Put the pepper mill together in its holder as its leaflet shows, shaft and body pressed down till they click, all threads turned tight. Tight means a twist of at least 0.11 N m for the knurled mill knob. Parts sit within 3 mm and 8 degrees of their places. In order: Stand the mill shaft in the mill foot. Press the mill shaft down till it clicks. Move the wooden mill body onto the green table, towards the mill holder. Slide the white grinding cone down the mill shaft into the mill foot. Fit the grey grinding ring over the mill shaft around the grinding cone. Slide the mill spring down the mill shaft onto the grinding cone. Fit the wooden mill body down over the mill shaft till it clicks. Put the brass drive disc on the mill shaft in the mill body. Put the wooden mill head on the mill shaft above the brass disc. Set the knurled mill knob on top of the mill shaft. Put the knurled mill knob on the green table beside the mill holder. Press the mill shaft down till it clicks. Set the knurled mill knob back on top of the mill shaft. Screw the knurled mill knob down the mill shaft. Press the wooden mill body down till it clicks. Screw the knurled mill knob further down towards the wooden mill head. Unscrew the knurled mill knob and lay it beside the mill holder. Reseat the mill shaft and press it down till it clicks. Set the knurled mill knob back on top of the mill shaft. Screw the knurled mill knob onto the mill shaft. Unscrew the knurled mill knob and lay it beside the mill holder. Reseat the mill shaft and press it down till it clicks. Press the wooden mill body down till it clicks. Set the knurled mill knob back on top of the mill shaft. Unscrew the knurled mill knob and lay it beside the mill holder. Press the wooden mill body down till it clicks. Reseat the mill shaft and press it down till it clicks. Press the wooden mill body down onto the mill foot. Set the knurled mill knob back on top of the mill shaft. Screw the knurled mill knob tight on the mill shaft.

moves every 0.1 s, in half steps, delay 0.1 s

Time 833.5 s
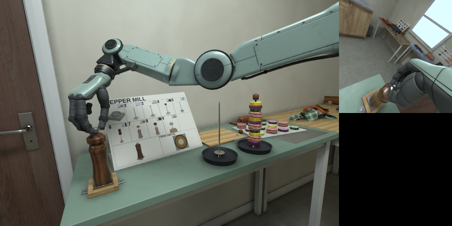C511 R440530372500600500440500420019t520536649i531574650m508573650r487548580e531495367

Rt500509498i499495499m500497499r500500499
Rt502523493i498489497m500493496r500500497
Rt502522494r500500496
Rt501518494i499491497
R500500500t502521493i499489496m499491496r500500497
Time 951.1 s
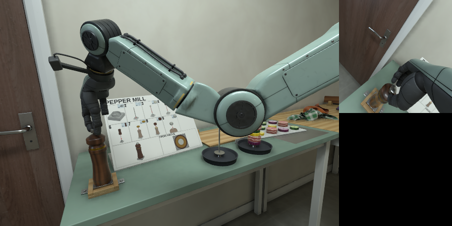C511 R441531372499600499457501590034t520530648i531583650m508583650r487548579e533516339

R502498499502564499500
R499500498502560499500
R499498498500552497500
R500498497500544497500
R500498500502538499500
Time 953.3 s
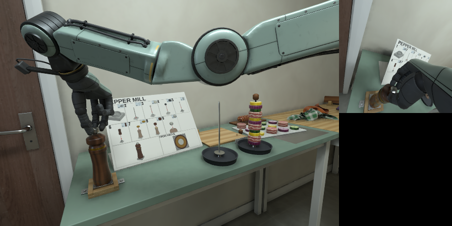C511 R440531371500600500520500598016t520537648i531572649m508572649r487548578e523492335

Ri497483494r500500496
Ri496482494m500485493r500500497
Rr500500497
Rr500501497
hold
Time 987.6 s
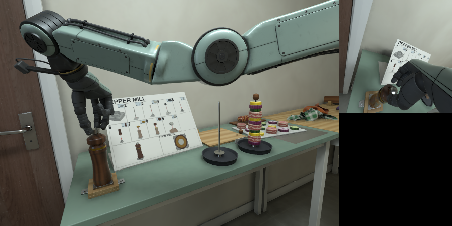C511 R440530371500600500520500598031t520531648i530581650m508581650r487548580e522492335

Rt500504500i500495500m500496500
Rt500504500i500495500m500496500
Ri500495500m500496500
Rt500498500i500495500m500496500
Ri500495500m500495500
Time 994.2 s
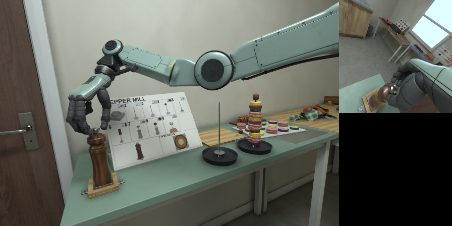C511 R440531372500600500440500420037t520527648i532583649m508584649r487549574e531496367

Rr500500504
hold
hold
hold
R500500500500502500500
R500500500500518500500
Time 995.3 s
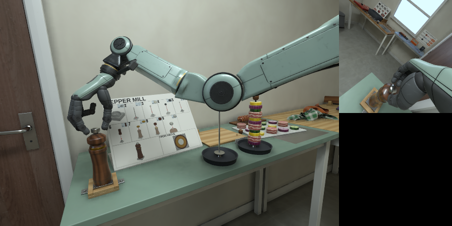C511 R440531372500600500410500457035t519529649i531583650m508583650r487549580e537513362

R502502499502572499500
R500502497502578499500
R500500497502582499500
R499500498502582499500
R499500498502584499500
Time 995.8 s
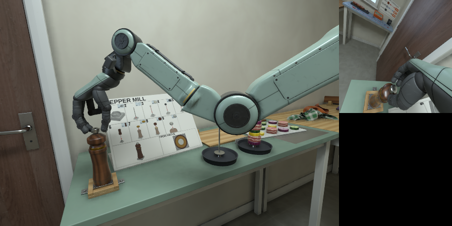C511 R441531372500600499405500530035t519529649i531583650m508583650r487549580e539523350

R500500497502586499500
R500498497502586499500
R499498498503584497500
R499500498503580497500
R500500497503572497500
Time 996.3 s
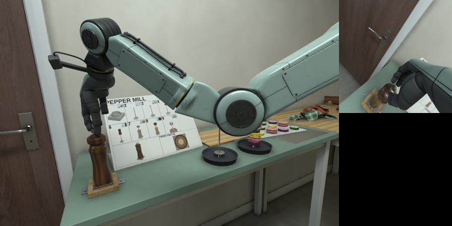C511 R441531372499600499457501590035t519529649i531583650m508583650r487549580e533516339

R499498498503564497500
R499498498500560497500
R502498499500552497500
R502498499502544499500
R499500498500538500500
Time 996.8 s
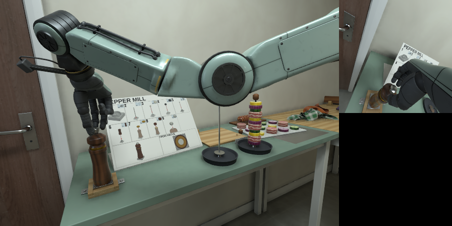C511 R441530371500600500506500600035t519529649i531583650m508583650r487549580e526501335

R500500500500524500500
hold
R500498500
hold
hold
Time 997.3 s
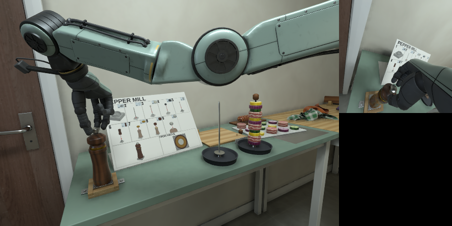C511 R440530371500600500520500598035t519529649i531583650m508583650r487549580e522492335

hold
Rt500504500i500496500m500496500
Rt500506500i500495500m500494500
Ri500494500
Rt500505500i500494500m500494500
Rt500505500i500494500m500494500
Rt500505500i500494500m500494500
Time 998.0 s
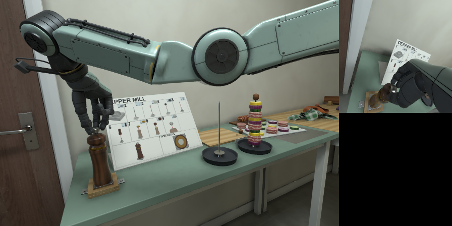C511 R440530371500600500520500598022t519535649i531576650m508577650r487549580e522492335

Rt500501500i499499500m500499500
Rt501513496i498494498m500494497r500500499
Rt503526490i498488495m499489494r500500496
Rt504536485i497482493m499483491
Rt504534486m499484492r500500496
Ri497482493m500483492r500500497
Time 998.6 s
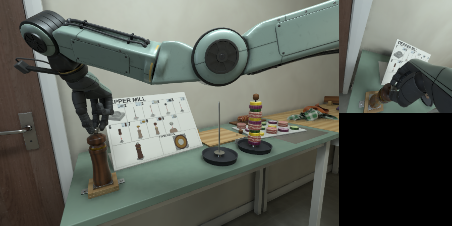C511 R440530371500600500520500598014t520539648i531573650m508573649r487549576e522492335

Rr500500497
Rr500500497
Rm498483492r500501497
hold
R500504500r500501497
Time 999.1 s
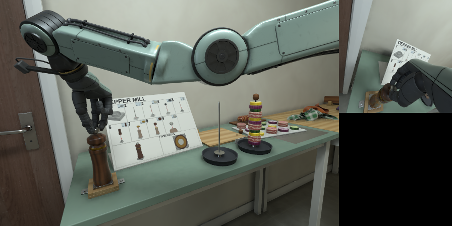C511 R440530371500600500520500598014t519539648i532572650m509573650r487549572e522492335

R500510500
R500516500
R500520500r500501498
R500522500499488498500
R500522500499472498500
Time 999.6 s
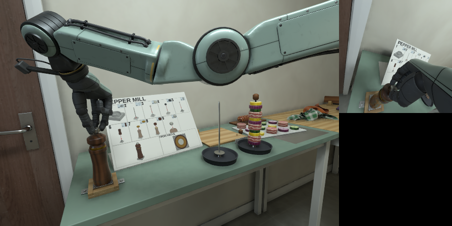C511 R441531371499600500520500598014t519540648i532572650m507572649r487550569e523492335

R500522500499462498500
R500522500499454498500
R500522500500446497500
R500522500500440497500
R500522500499434498500
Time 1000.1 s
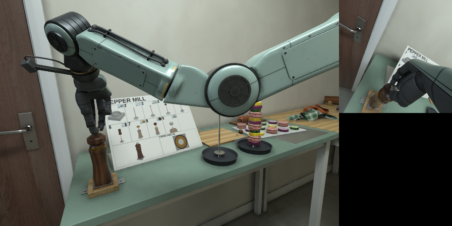C511 R441531372499600501482499598014t520539648i532572650m507572649r487551567e529509336

R501522502499426498500
R501522502497420497500
R500522503497416497500
R498522501499414498500
R500522500499414498500
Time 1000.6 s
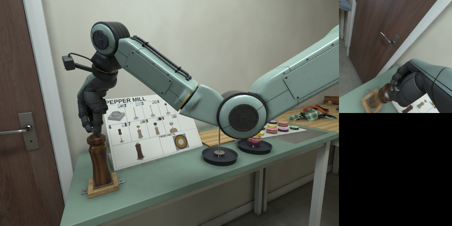C511 R441531372500600501417499556013t520540648i532572649m507572649r487551567e538523346

R500522503497416497500
R500520503496416498500
R498520501496416498500
R498520501499420498500
R500520503499426498500
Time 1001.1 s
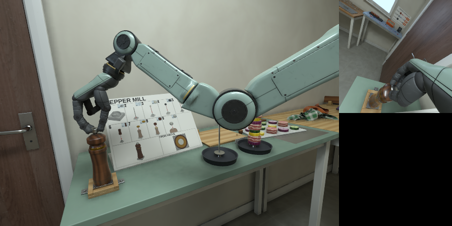C511 R440531372499600501402500479013t520540648i532572649m507572649r487551567e538517359

R500520503497430497500
R498520501497434497500
R498520501497444497500
R500520500499452498500
R500520500499466498500
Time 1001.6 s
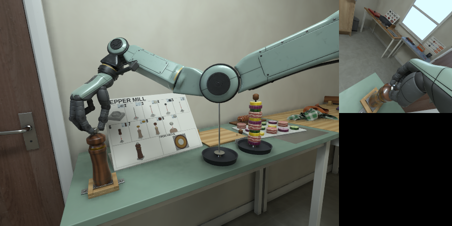C511 R440531372499600500432500427014t520540648i532572649m507572649r487551567e532499366

hold
hold
R501516502
R500510500
R500506500
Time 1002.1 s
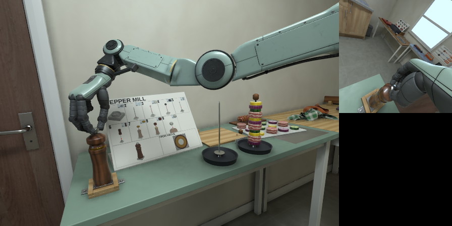C511 R440531372499600500439499420014t520540648i532572649m507572649r487551567e531496367

R500502500
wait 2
Rt502526491i497487496m500488495r500501500
Rt501509498i499496499m500496499r500501500
Rt500499500i500501500m500501500r500499500
Rr500499500
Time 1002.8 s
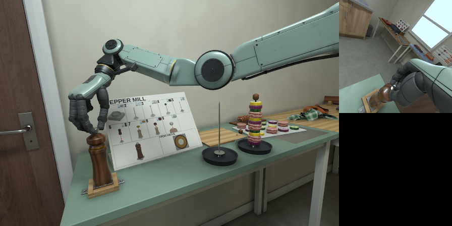C511 R440531372500600500439500420016t520538649i532573650m507573650r487551567e531495367

Rm500501500
Rt500500499i500501500m500501500
Rt500498500i500503500m500503500
Rt500494500i500507500m500508500r500499504
Rt500491500i499509500m501511500r500499506
Rt499494500i499506500m501506500r500499506
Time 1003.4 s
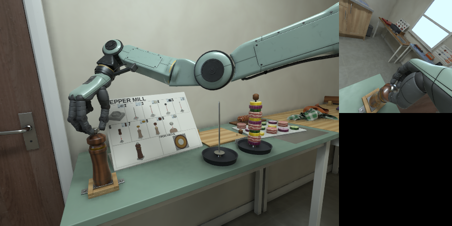C511 R440531372500600500439500420030t520532648i532580650m507581649r487550571e531496367

Rr500499507
Rr500499506
Rt500501500r500499505
hold
hold
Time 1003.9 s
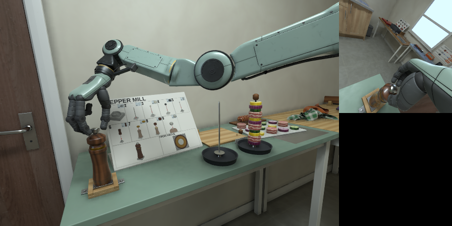C511 R440531372500600500439500420035t519529648i531583650m508583649r487548579e531495367

R500498500500518500500
R500498500500536500500
R502502499500546500500
R502502499500556500500
R500502500500562500500
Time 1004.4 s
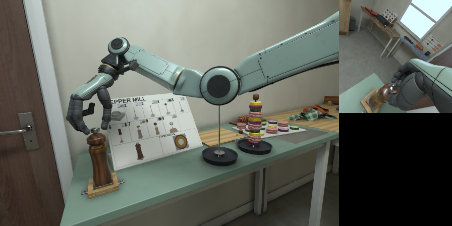C511 R440531372500600500416500446034t519530648i531583650m508583649r487548579e536510364

R502500499502564499500
R502500499502572499500
R502500499500578500500
R500500497502580499500
R499500498502582499500
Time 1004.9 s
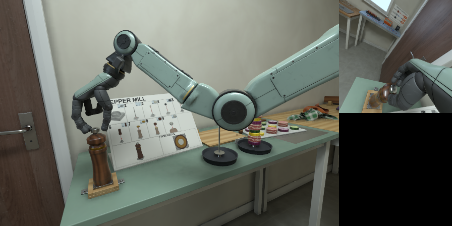C511 R441531372500600499401500515034t519530648i531583650m508583649r487548579e539522353

R499500498502584499500
R500500497503586497500
R500500497503586497500
R500500497503584497500
R499498498503580497500
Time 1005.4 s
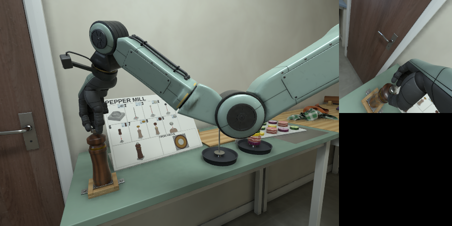C511 R441531372500600499443501582034t519530648i531583650m508583649r487548579e534519340

R499498498503572497500
R499500498502564499500
R500500497502560499500
R502498499502552499500
R499498498500544497500
